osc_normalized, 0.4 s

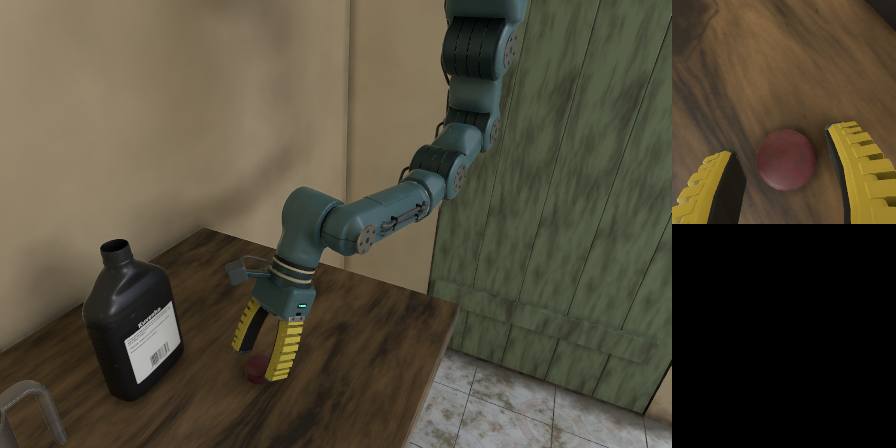R 523 87 905, 49 8 -87, 17 -99 0, 59. Base. Camera 702 519 1389, -52 -70 -48, -81 59 1

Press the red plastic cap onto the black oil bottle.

[0.021, 0.004, -0.054, 0.007, -0.008, 0.000, 0.65, 0.000, 0.000, 0.000]
